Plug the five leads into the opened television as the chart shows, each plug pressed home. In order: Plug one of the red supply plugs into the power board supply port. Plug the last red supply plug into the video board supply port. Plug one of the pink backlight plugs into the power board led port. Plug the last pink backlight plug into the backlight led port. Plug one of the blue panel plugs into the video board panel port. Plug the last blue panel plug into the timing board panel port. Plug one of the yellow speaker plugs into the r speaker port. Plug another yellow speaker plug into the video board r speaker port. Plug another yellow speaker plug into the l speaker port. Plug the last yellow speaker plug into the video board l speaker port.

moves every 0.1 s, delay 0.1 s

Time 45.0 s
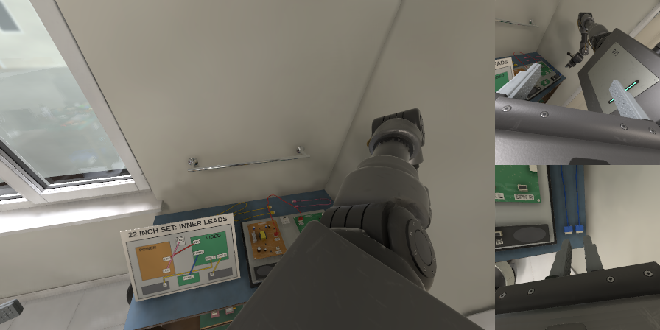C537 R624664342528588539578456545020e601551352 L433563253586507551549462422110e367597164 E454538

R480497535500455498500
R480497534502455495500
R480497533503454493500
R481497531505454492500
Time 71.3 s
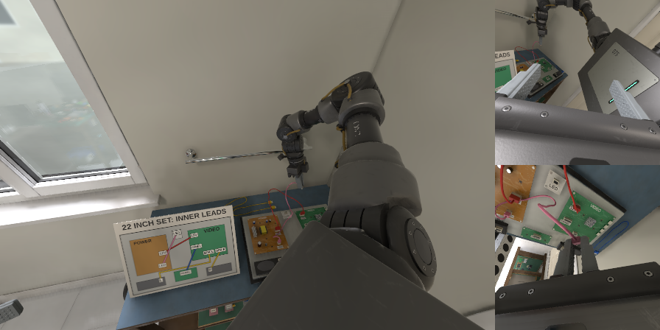C537 R560641386517597483572499569012e582537362 L433563253586507551549462422110e367597164 E454538

R491515496516526513500e562553470
R490515497516523511500e554578468
R489519498519522510500e543591463
R490523499523522509500e534576460
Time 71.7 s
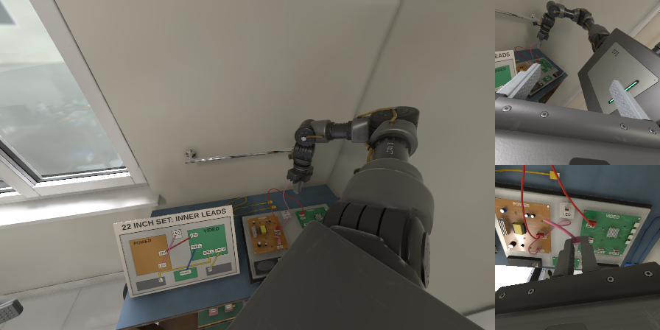C537 R555647385498600503591501541012e604565349 L433563253586507551549462422110e367597164 E454538

R495527499527520508500e529550459
R494528500529516508500e525542457
R493531499528510507500
R492535499526504506500
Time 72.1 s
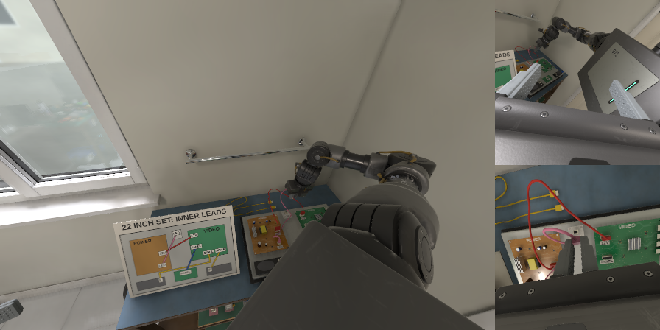C537 R553657385492593536598500520012e614585332 L433563253586507551549462422110e367597164 E454538

R496538499521501504500
R498539498515501502500
R499534498509500500500
R499528499
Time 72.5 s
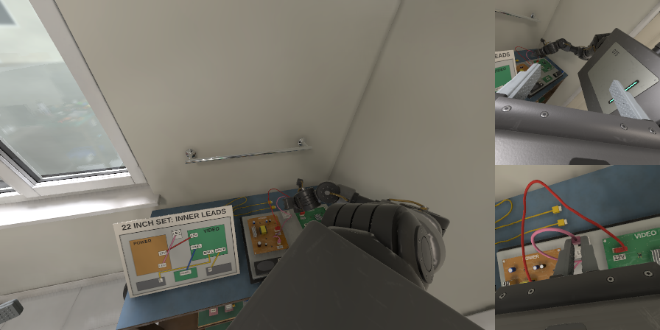C537 R550672384489581558599501517012e613610307 L433563253586507551550462422110e366597164 E454538

R500518500
hold
hold
hold
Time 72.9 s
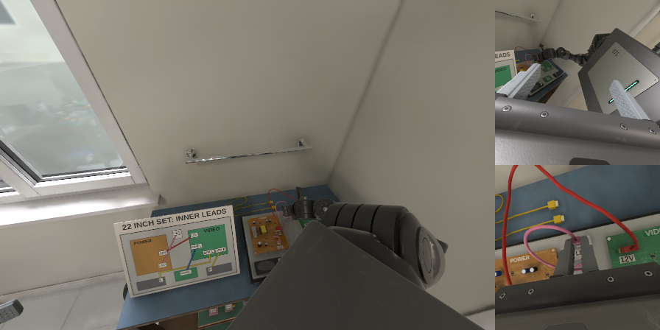C538 R551678384490580560598500518012e612614303 L433563253586507551549462422110e367597164 E454538

hold
hold
hold
R499503501e500499502
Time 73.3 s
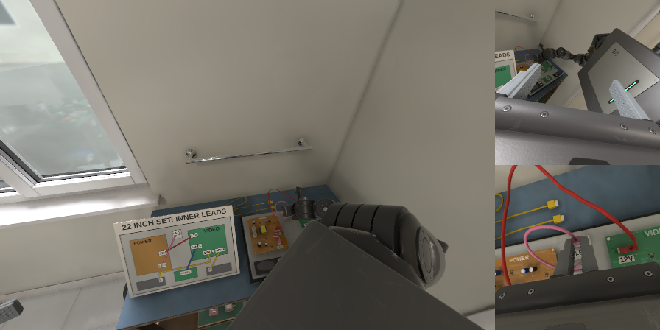C537 R551678384489580560598500518012e612614303 L433563253586507551549462422110e367597164 E454538

R499505501500500501500
R500506501
R500507500
R500507500
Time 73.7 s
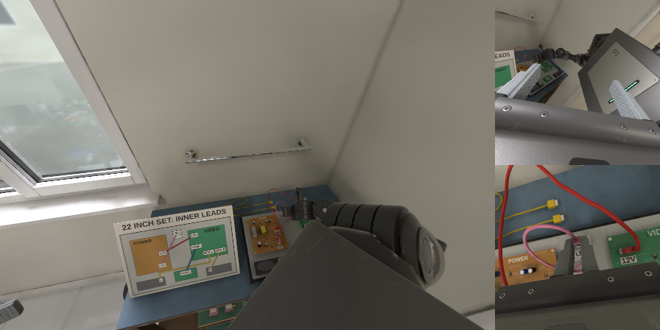C537 R551680384489579560598500518012e612614303 L433563253586507551549462422110e367597164 E454538

R500506500
R500506499
R500507500
R500509500
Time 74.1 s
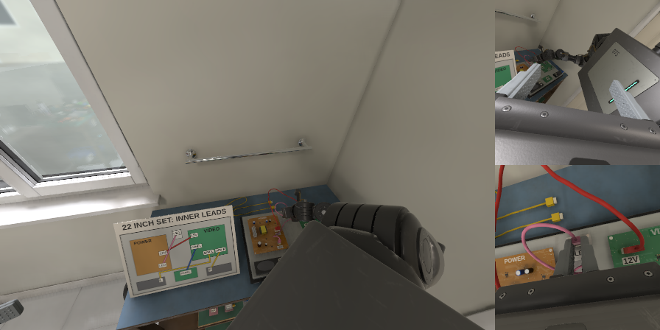C537 R550682385489579560598500518012e611616302 L433563253586507551549462422110e367597165 E454538

R500511500
hold
hold
R500503500
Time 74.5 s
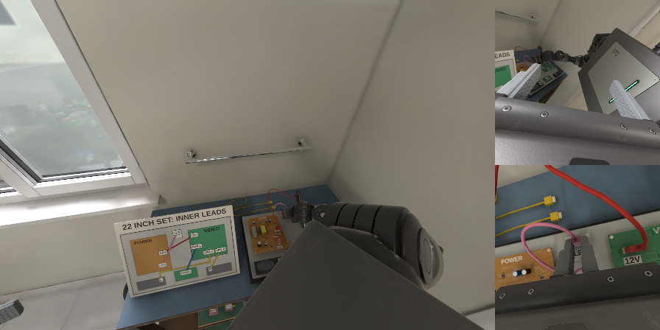C537 R550683385489579561598500517012e611617302 L433563253586507551549462422110e367597165 E454538

R500501500
R500500500
R500499500
hold
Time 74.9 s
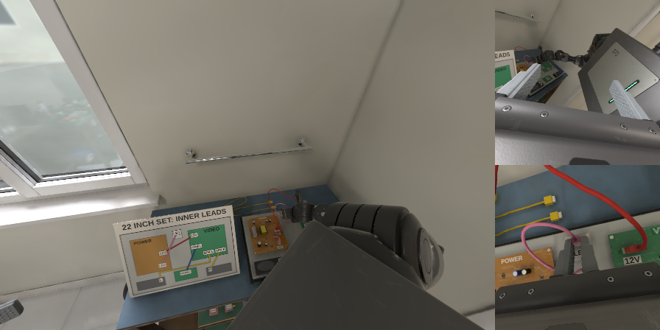C537 R550683384489579560598500518012e611616302 L433563253586507551549462422110e367597164 E454538

hold
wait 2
R500499500500500500523
hold
hold
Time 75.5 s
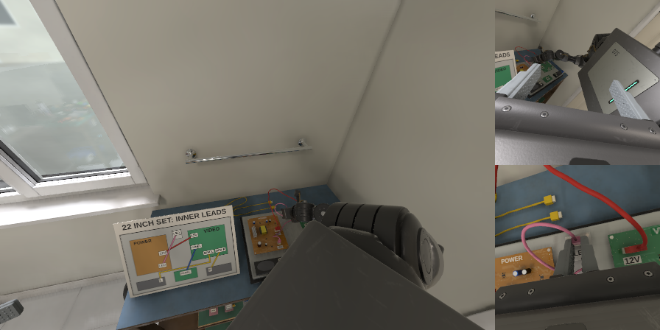C537 R550683384489580560598501518018e611616302 L433563253586507551549462422110e367597164 E454538

hold
hold
hold
Re504493508
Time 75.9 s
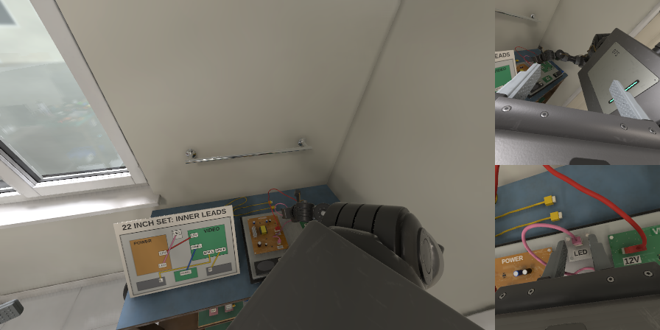C537 R550683384489579560598500518035e611616302 L433563253586507551549462422110e367597164 E454538

Re509480521
R499500500e511469532
Re509465536
Re505465537
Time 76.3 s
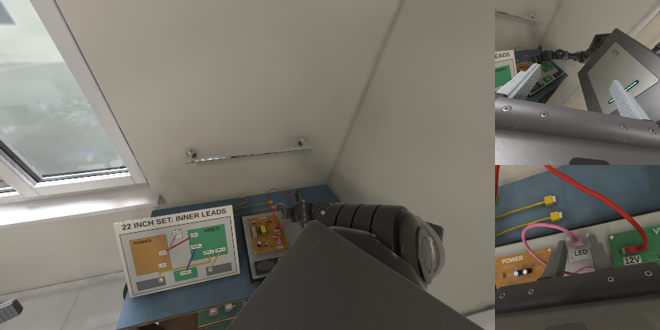C537 R550683384489579560598500518035e614606313 L433563253586507551550462422110e367597164 E454538

Re501466537
Re498467537
Re494470535
Re491472534
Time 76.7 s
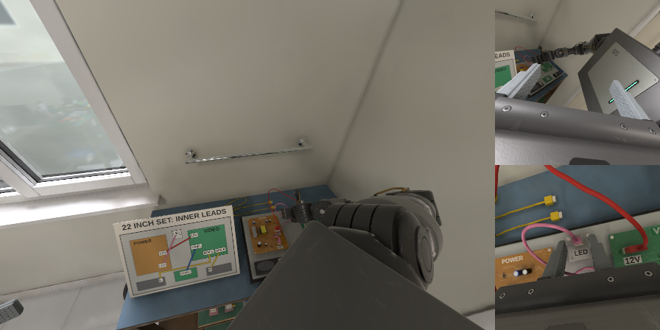C537 R550683384489579560598500518035e614593327 L433563253586507551550462422110e367597164 E454538

Re490475530
Re489479526
Re489481523
Re490484519
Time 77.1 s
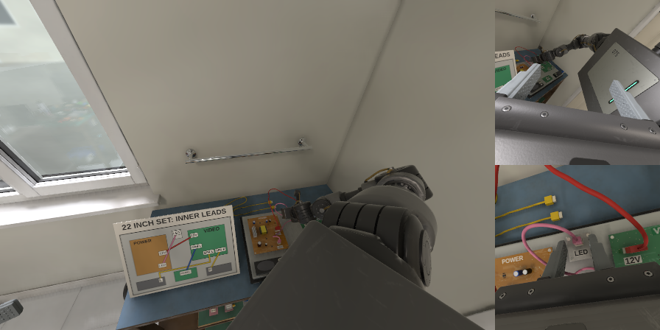C537 R550683384489579560598500518035e610584338 L433563253586507551550462422110e367597164 E454538

Re490488516
Re491489514
Re492491512
Re493493510
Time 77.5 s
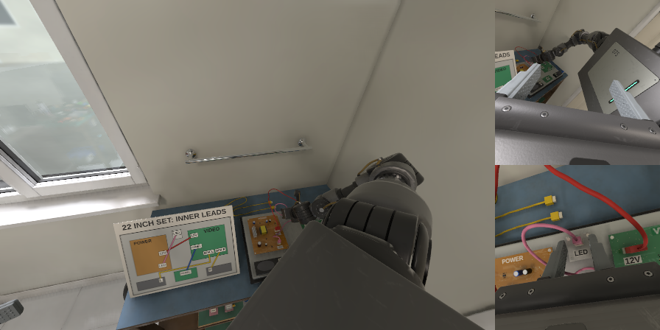C537 R550683384489579560598500518035e606580344 L433563253586507551550462422110e367597164 E454538

Re493493509
Re493495508
Re494495507
Re494496507
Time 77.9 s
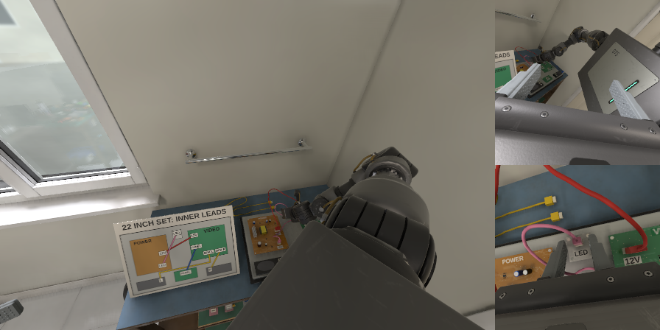C537 R550683384489579560598500518035e603578347 L433563253586507551549462422110e367597164 E454538

hold
R501497498e496494505
R502489491e500488503
R503478486e504481501
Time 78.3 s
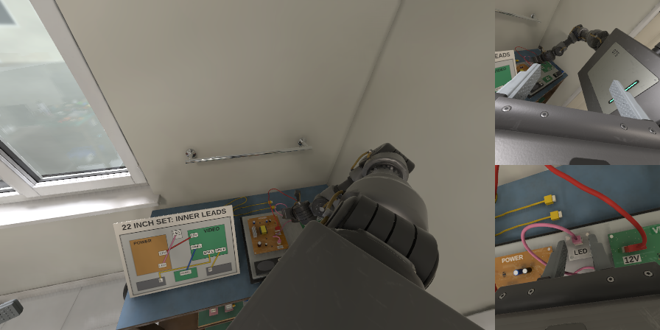C538 R551681383489579560598500518035e602575349 L433563253586507551549462422110e367597164 E454538

R506470479
R513463482500499500500
R529462491500497499500
R545466501499494498500
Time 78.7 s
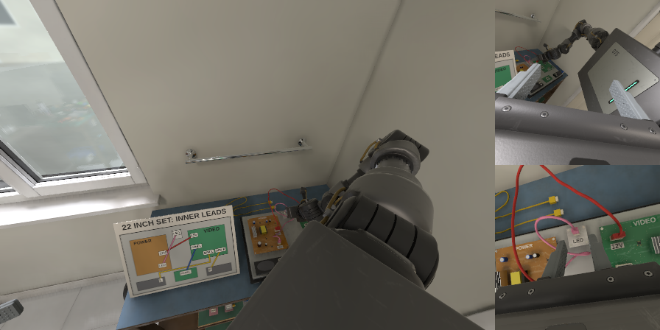C537 R556668377488580559598500519035e606560348 L433563253586507551549462422110e367597164 E454538

R556472507498489497500
R561479508496486495500e501447492
R563487506493486493500
R564493503490488491500
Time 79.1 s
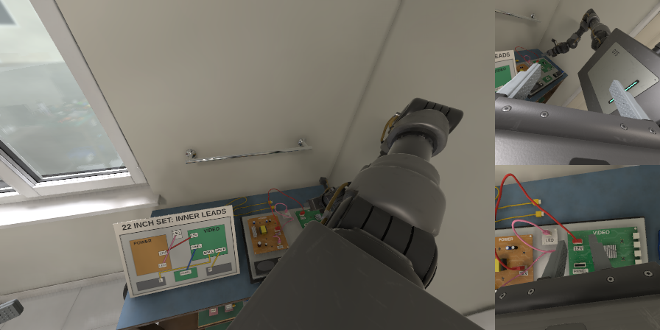C537 R580659379484584553593495535035e606539345 L433563253586507551549462422110e367597164 E454538

R564498498485491489500
R563502494481494487500
R559506490478498486500
R552510486476503487500
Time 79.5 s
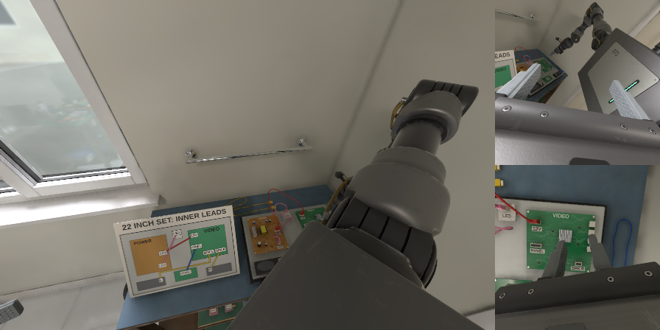C537 R605659377495595530588490546035e603531346 L433563253586507551550462422110e367597164 E454538

R546512483473506488500
R541514480472508489500
R535515479471510490500
R529516478472510491500
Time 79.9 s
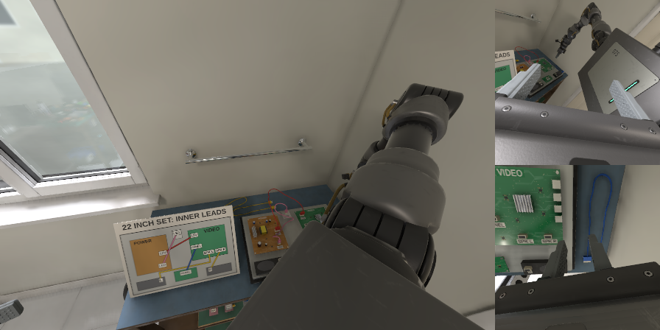C537 R622664370510599493591493540035e602538349 L433563253586507551550462422110e367597164 E454538

R521515480476510493500
R515514482481508495500
R513512485483507496500
R511509488487506497500
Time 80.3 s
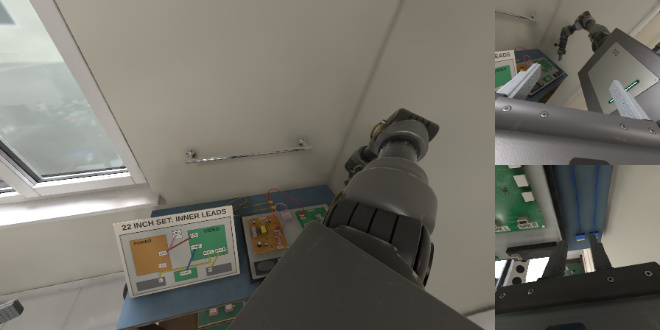C537 R630669364515592464595497531035e604557350 L433563253586507551550462422110e367597164 E454538

R507507490491505498500
R503506491494503499500
R502506491494502499500
R503505492495502499500
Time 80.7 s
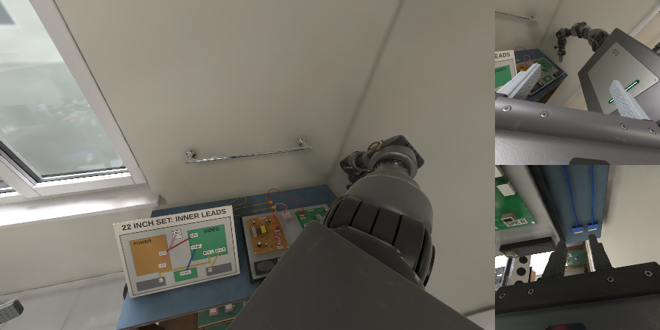C537 R632672360514587453597498525035e604572348 L433563253586507551550462422110e367597164 E454538

R502505493495502499500
R501507489494503499500e484528506
R501510485492504500500e476529509
R501507490494503500500e473528511
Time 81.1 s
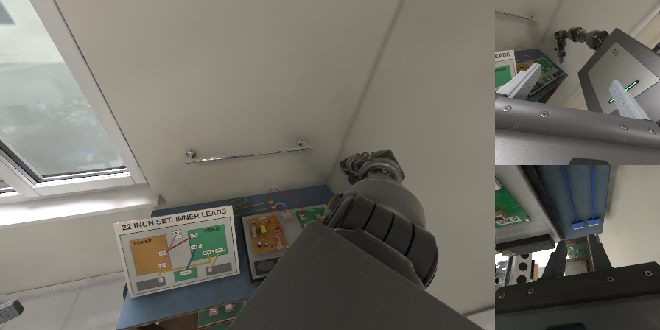C537 R632675355512583445598500521035e598583350 L433563253586507551550462422110e367597164 E454538

R502502501496501499500e469525511
R502503502497500498500
R504508497496501498500
R505511492495502499500
